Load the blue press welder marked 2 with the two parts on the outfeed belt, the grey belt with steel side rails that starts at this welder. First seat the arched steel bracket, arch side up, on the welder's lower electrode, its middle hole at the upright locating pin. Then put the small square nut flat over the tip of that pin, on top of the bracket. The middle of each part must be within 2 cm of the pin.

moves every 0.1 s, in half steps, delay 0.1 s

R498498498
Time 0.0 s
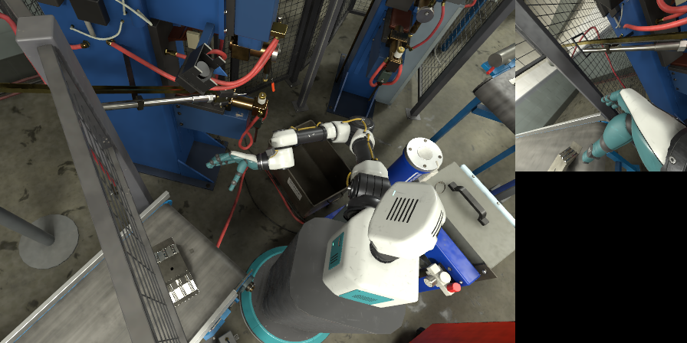C562 R494756375429531437434501575096t515488623i521606624m504606625r487607622l472604602e618743415

R489502507494502503500
R477510525485508510500
R465518541478514515500
R460526549472516518500
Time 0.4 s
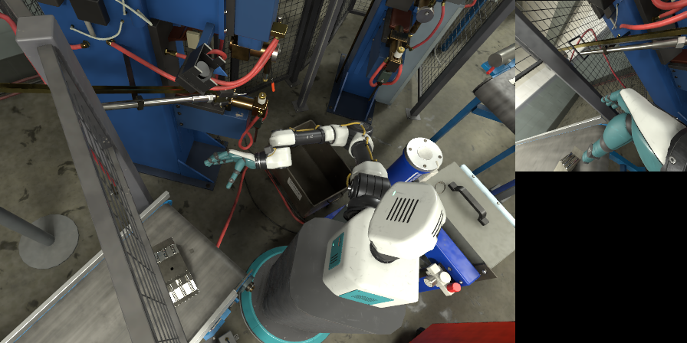C562 R490758380424521438437504578096t515488623i521606624m504606625r487607622l472604602e618751411

R460528549470518520500
R464530549470520520500
R469530542470522520500
R471528540470522520500
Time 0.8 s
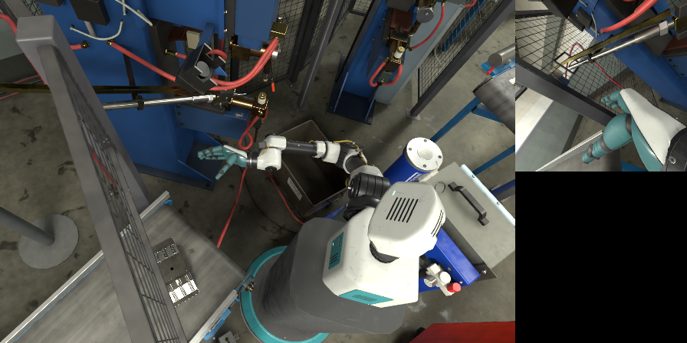C562 R484763390416500445446512583096t515488623i521606624m504606625r487607622l472604602e615764401

R472526536470522520500
R474526534470522520500
R476524531470524520500
R477522529472524518500
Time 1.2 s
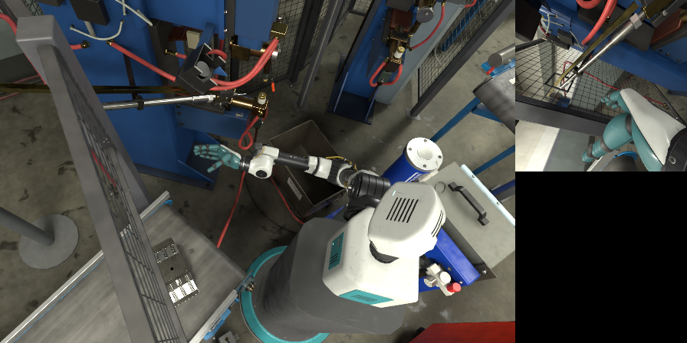C562 R477768399411475463457525587096t515488623i521606624m504606625r487607622l472604602e608778386

R479518525470524518500
R479516523470524518500
R481514523470524518500
R482510520472524518500
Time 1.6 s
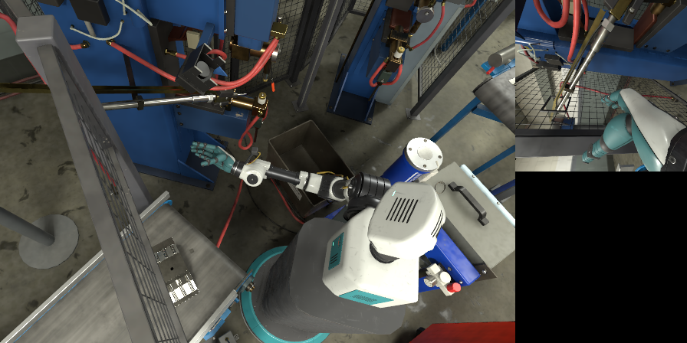C562 R473772405411458485468538586096t515488623i521606624m504606625r487607622l472604602e599784374

R482508518472526518500
R482508516472526516500
R484504516470524516500
R486502516470524516500
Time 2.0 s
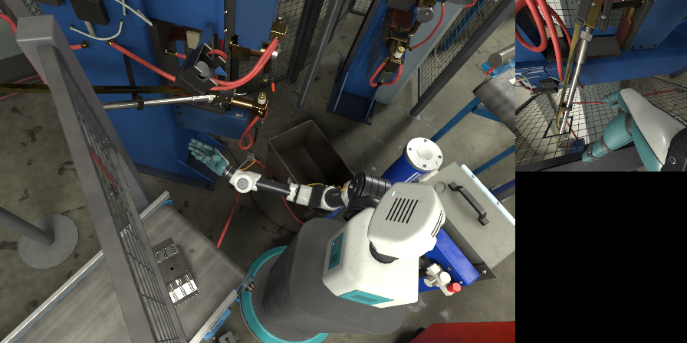C562 R470773410416447511477552582096t515488623i521606624m504606625r487607622l472604602e589787364

R488502516470524516500
R490500513470524514500
R489498511470524514500
R491498509470524514500
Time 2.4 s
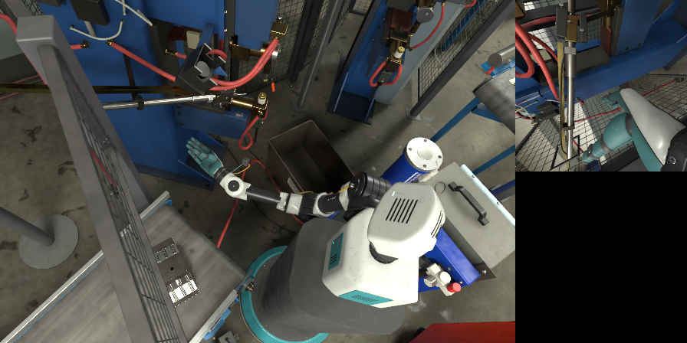C562 R467774415426443536484567572096t515488623i521606624m504606625r487607622l472604602e579787356

R493496509470526514500
R493494509470524514500
R493494507468522514500
R495494505468522514500
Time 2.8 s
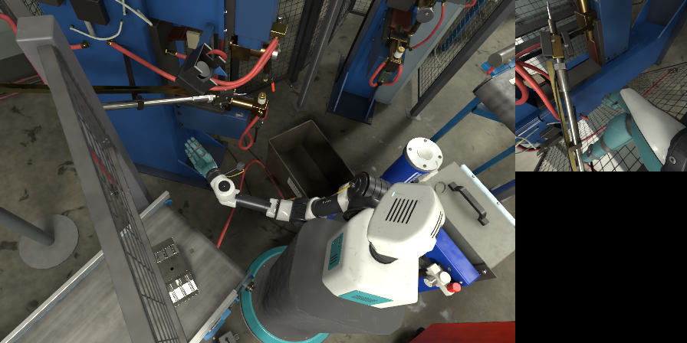C562 R466774418440447560488580558096t515488623i521606624m504606625r487607622l472604602e569784350

R496494502468522514500
R498494502468522514500
R498492500467522512500
R498492498465522512500
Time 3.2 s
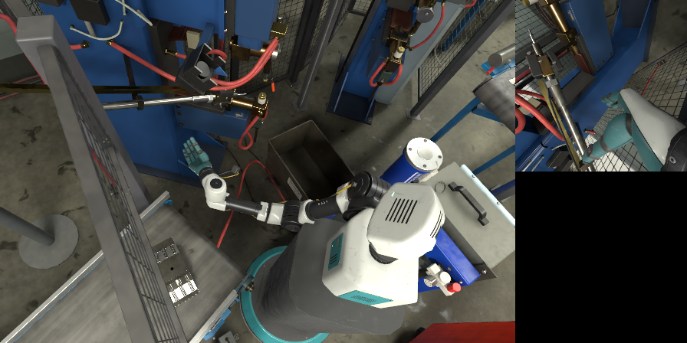C562 R466774420455459579487591540096t515488623i521606624m504606625r487607622l472604602e560780346

R497490494466520514500
R499492494466518514500
R501490490466518514500
R500490488465518512500
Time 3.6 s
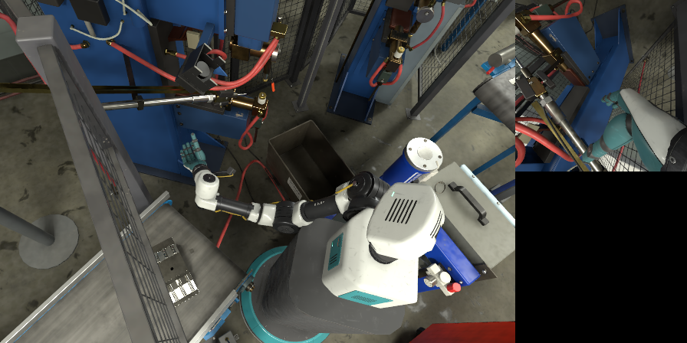C562 R466774419470476592482597519096t515488623i521606624m504606625r487607622l472604602e553776344

R500488486465518512500
R500488484466518514500
R499488480466518514500
R497488478465518512500
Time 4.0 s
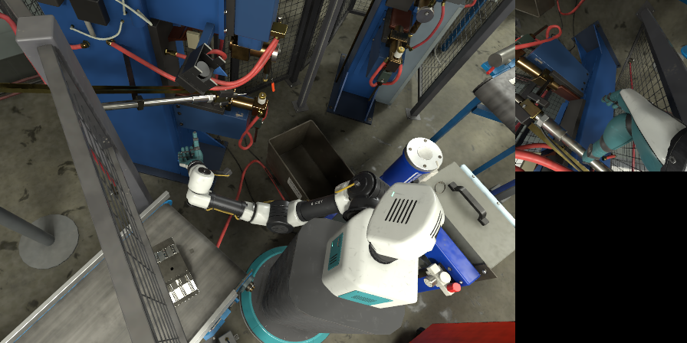C562 R466773417483498599473596497096t515488623i521606624m504606625r487607622l472604602e547771343

R497486476463516513500
R499486474463516513500
R498484470463516513500
R498482466465514512500
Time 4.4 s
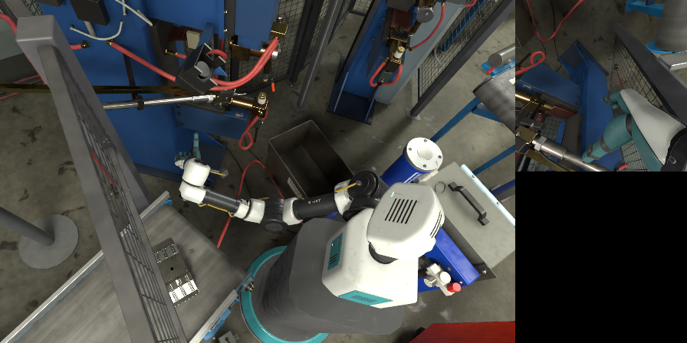C562 R466772412494523597463590476096t515488623i521606624m504606625r487607622l472604602e541765344

R497482464465514512500
R497482462463514513500
R495482462461514513500
R495482460461514511500
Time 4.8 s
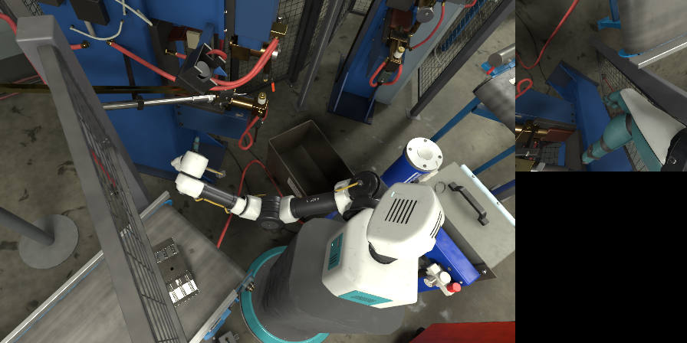C562 R465770404500547588453578459096t515488623i521606624m504606625r487607622l472604602e537761345

R494484456463514509500
R494484452463514509500
R494486450463514509500
R491486449461514509500
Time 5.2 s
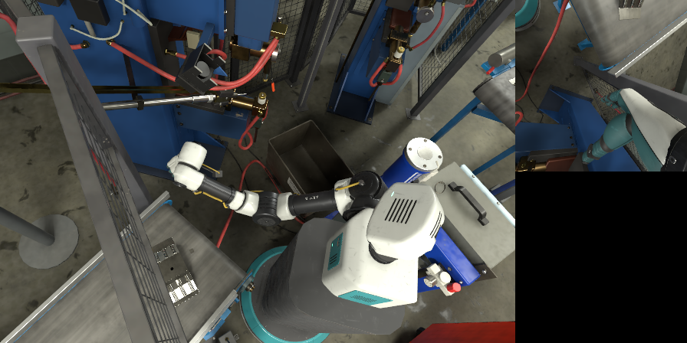C562 R464768394504569573443561445096t515488623i521606624m504606625r487607622l472604602e534757346

R491490445461514507500
R489492443460512505500
R486498441460512505500
R486500437460512503500
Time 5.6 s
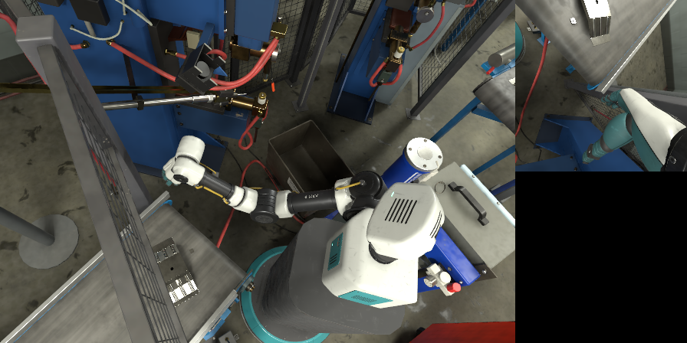C562 R461768382507586550436542436096t515488623i521606624m504606625r487607622l472604602e532754347

R483504434460514501500
R483506432460514501500
R481510432462512501500
R483512430462512499500
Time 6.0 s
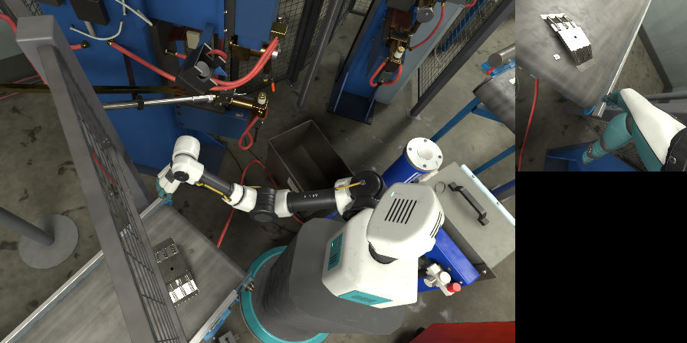C562 R457771367509597523429523433096t515488623i521606624m504606625r487607622l472604602e532753347

R483512428461512497500
R483512428461512495500
R483514428461512495500
R482514426461514495500
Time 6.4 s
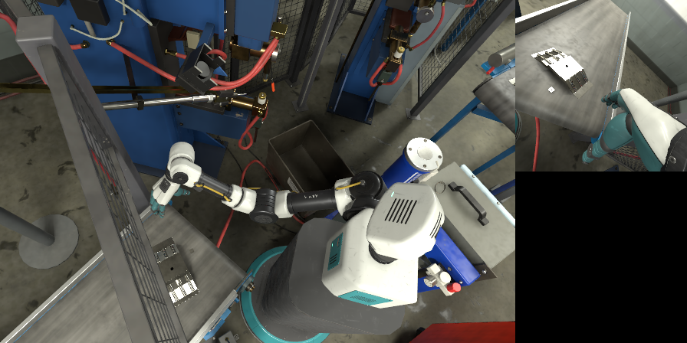C562 R454774352514599495424507435096t515488623i521606624m504606625r487607622l472604602e532754346

R485512427461514493500
R485510427461514491500
R485508429463514491500
R485508431463514491500
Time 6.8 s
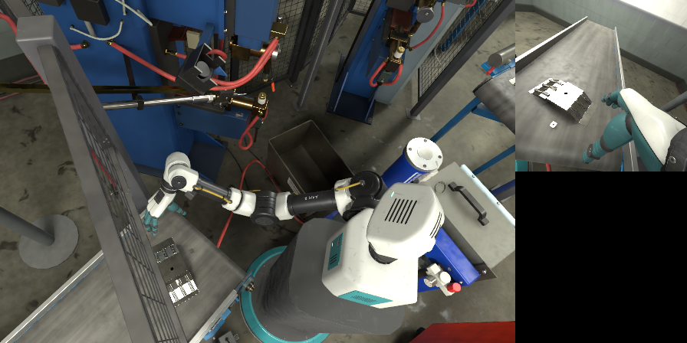C562 R450776336518593467418496443096t515488623i521606624m504606625r487607622l472604602e533755345

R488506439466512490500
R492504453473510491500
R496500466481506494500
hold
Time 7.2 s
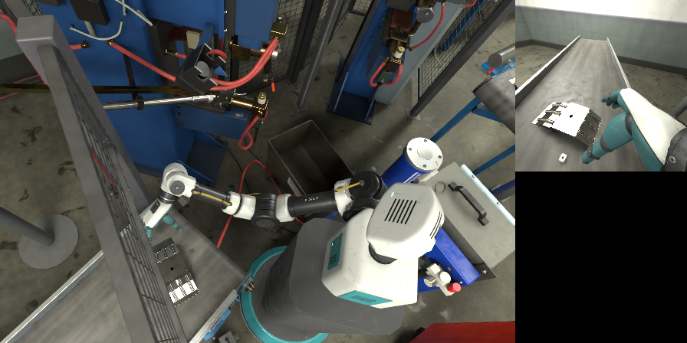C562 R448778325521583448414490450096t515488623i521606624m504606625r487607622l472604602e533756343

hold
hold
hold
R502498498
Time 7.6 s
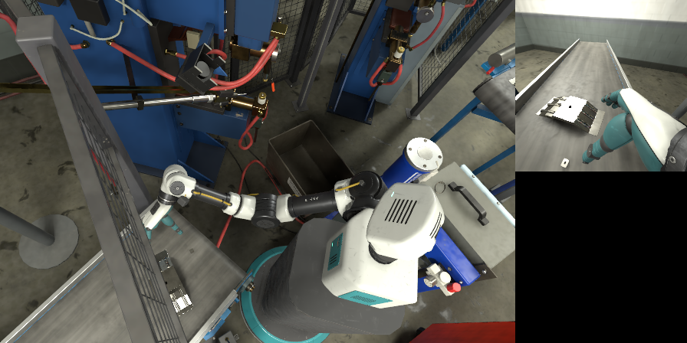C562 R448777325521582447414490451096t515488623i521606624m504606625r487607622l472604602e533756343

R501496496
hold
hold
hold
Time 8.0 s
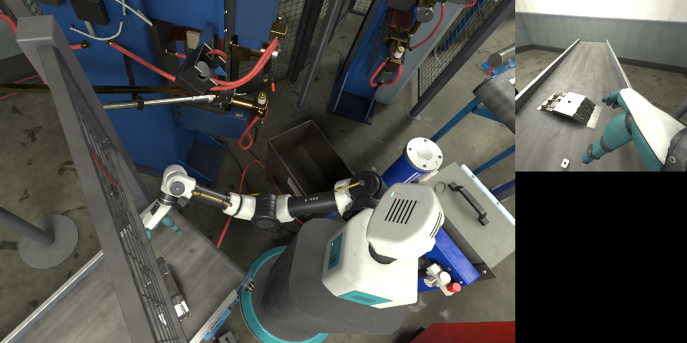C562 R448777325521582447414490451096t515488623i521606624m504606625r487607622l472604602e533756343

R499502474496500499500
R493508448491498495500
R488516421487494492500
R482518408485492492500
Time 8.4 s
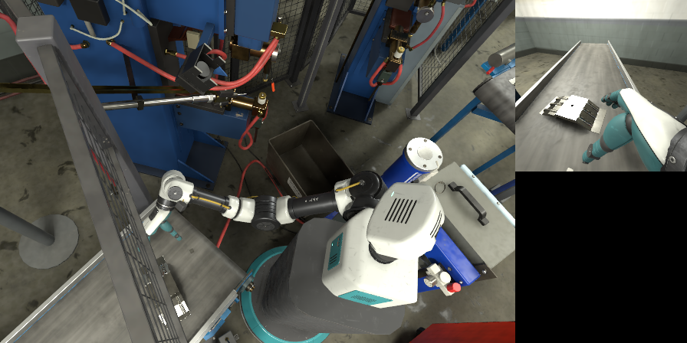C562 R447779316524579443414490449096t515488623i521606624m504606625r487607622l472604602e532754340

R483524401483492490500
R488528407485494492500
R498538422489496493500
R506546437494498497500
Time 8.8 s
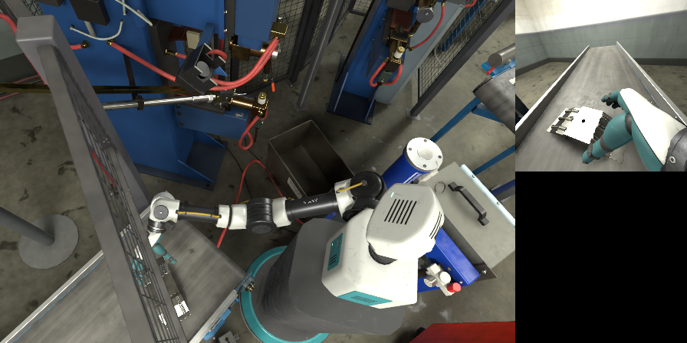C562 R444786297532570437416490446096t515488623i521606624m504606625r487607622l472604602e527744335

R513546456
R514542470
R514536480
R510524485
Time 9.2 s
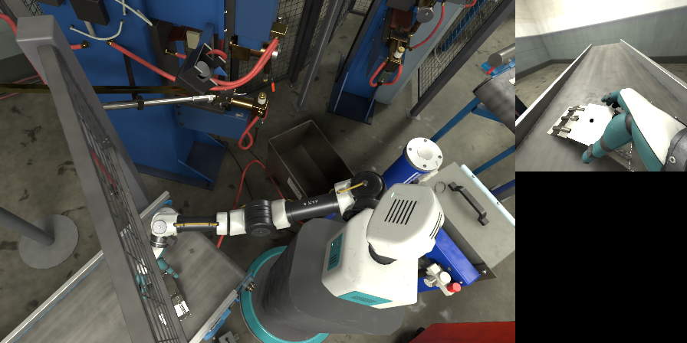C562 R447795290533569436417490446096t515487623i521606624m504606625r487607622l472604602e527744333

R507512491
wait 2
Rt499503501
hold
Rt499502501i500495501m500495500r500495500
hold
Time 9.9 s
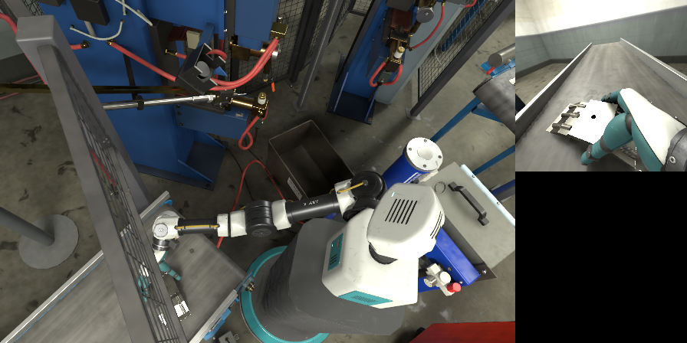C562 R447797289533570436416490446096t516486622i521606624m504606625r487607622l472605602e527744333

Ri500493501m500495500r500495500
Ri500494500m500495500r500495500
Ri500497500m500495500r500495500
Ri500501500m500495500r500495500
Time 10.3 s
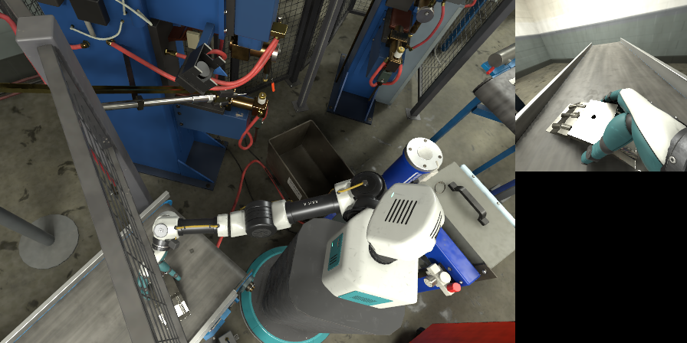C562 R447797289533570436416490446096t516486622i521598625m504599625r488599622l472605602e527744333

Rm500495500r500495500
R504498498m500495500r500495500
Rm500495500r500495500
Rt499513503i500496501m500499500r500497500
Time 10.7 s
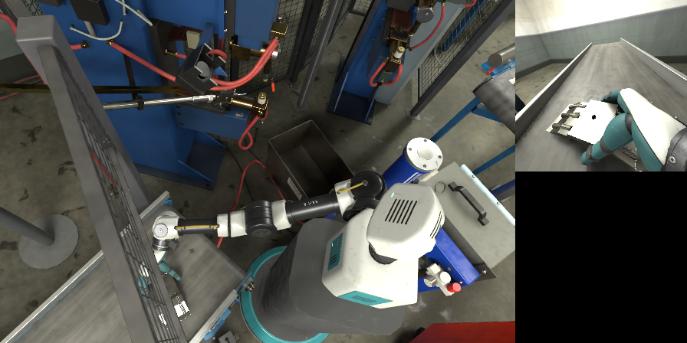C562 R447797289532569436416489446096t516486622i521600625m504594625r488594621l472605602e527744333

Rt499526505i500489502m500496500l500499501
Rt500537504i499483502m500493500
Rt499536503i499481502m500490500r499498500l500498501
Rt498533502i500480502m501489499r499497500
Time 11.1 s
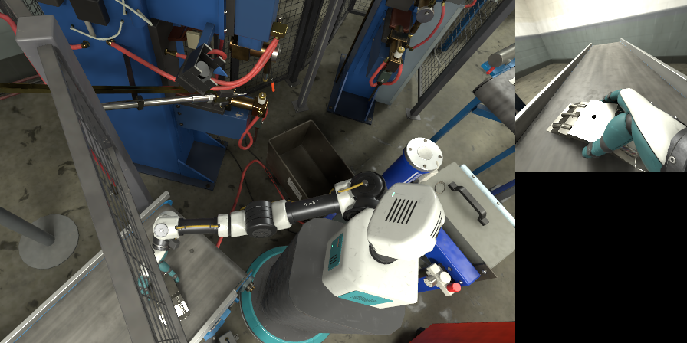C562 R447797289532570436416490446087t518495625i521599625m503595625r488593621l472605602e527744333

Rl500497502
Rt497530501
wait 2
R502494498
R500488498t496529502r499499501
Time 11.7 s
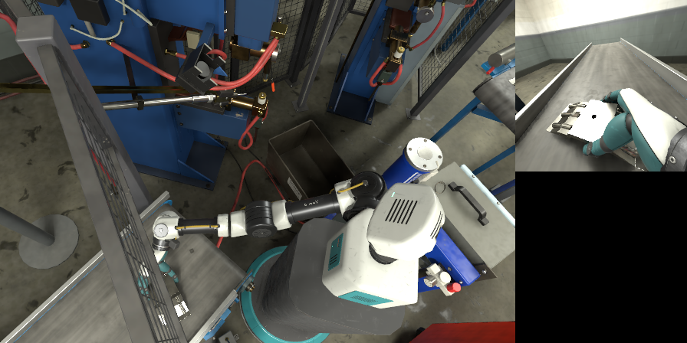C562 R447797289532570436416490446084t518497625i521599625m503594625r488592621l472605602e527744332

R498478502
R497468508
R494458517
R491452523t498529501r500501500
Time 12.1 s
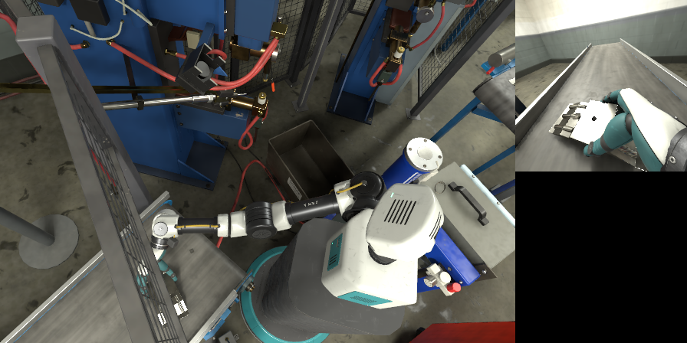C562 R446793291533570436416490446084t515496625i521597626m503594625r487591622l472605602e527745333

R487446526
R487448526
R489456522
R492466517t500528502l499496502
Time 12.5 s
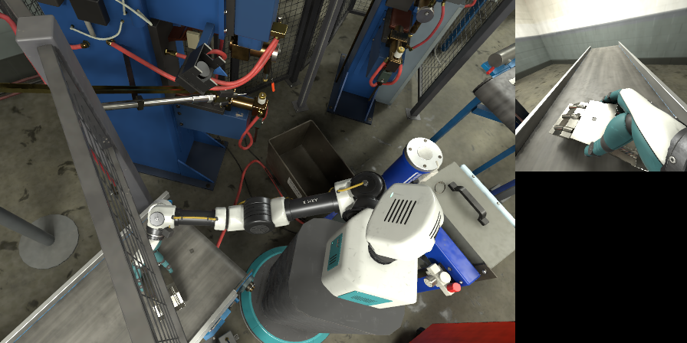C562 R443783297532570436416490446084t514497625i521597626m503593625r487592622l472605602e525741336

R499480508
hold
hold
Rt502528502i499482502m502489500
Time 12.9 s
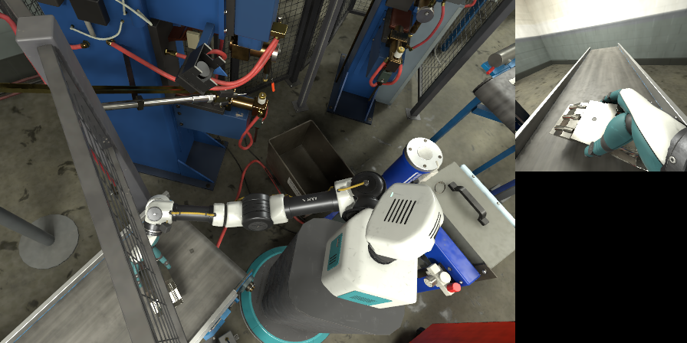C562 R442782298533570436416490446084t514496625i521597626m503593625r487592622l472603603e524739337

hold
hold
hold
R504492499
hold
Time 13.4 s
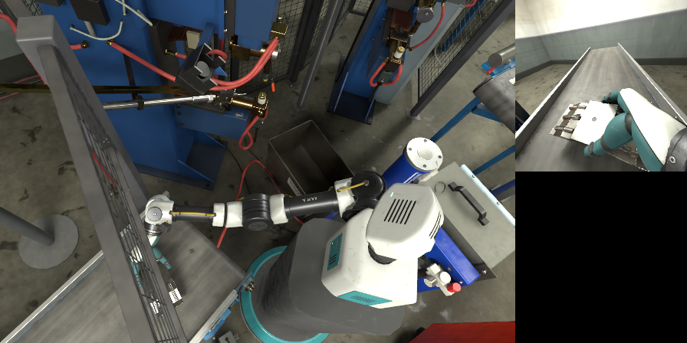C562 R442782298533570436416490446084t515496625i521597626m503593626r487592622l472603603e524740337

hold
R506494497t503528502i499482501l498498502
hold
hold
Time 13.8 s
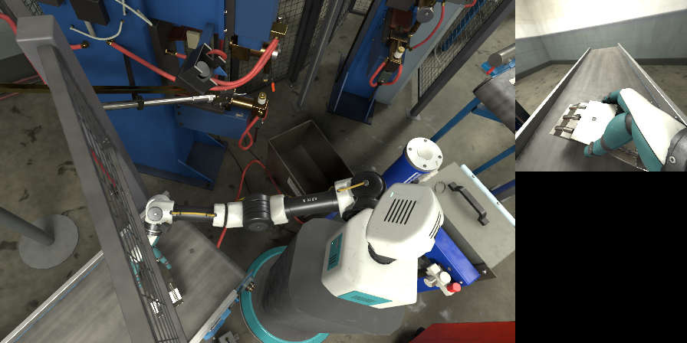C562 R442781298533570436416489446084t516496625i521597626m503593626r487592622l471603603e525741336

R499484522500508498500
R494472547500516498500
R495464573500524500500
R502462582500530500500
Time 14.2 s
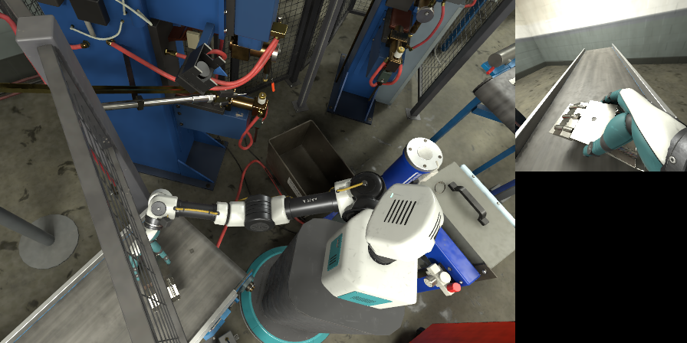C562 R441777306526569433411490455084t516496625i520597626m503593626r487592622l471603603e528747339

R513466589500536498500t500527502m502490499l500497501
R524468590500538498500
R531476585500538498500
R538480580500540498500t500527502l500495503
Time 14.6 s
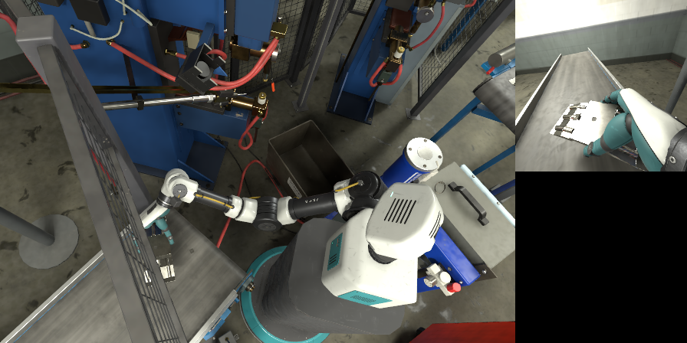C562 R444772325509570429402491480084t516496625i520597626m503593626r487592622l471602603e538762343

R546486575498540498500l500489505
R549490570498538498500l500490505
R553494568500538498500l500499500
R557496567500540498500
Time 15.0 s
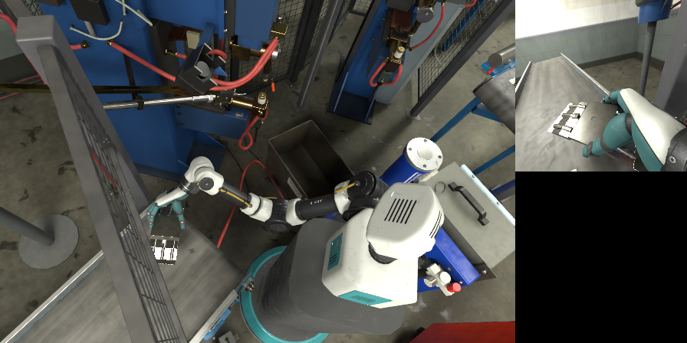C562 R453771340489569429401493509084t518495625i520596626m503592626r487592622l470599605e550774345

R560498563500538498500t497528502l501501500
R562502563500538498500
R562502561500540500500l500494504
R564504560500540500500t500527502l500498501
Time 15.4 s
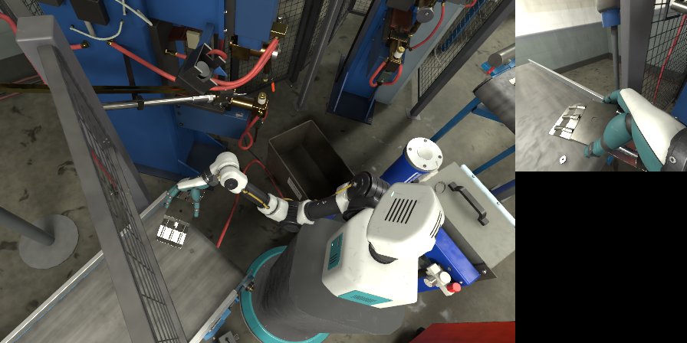C562 R465773354470569435407494536084t515495625i521596626m503592626r487592622l471603603e565782347

R566506560500538498500
R568508560500538498500l500496502
R566508558498538500500
R566510558498540500500
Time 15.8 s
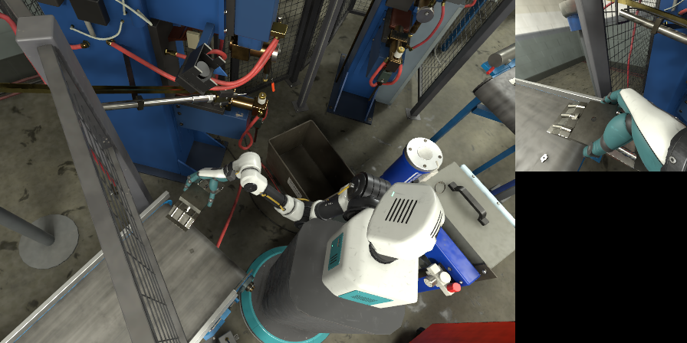C562 R478775367453569445421495561084t516495625i520596626m503592626r487592622l471602604e581788350

R566510560500540498500
R566510558500540498500
R568512558500540500500
R566512556500540500500
